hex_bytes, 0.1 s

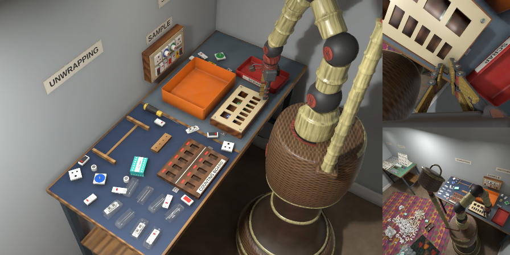R 352 1407 1458, 0 100 0, -7 0 100, 15. Base. Camera 1474, 0 75 66, 100 0 0

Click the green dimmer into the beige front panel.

7FB7F87B0800800800E22800800800
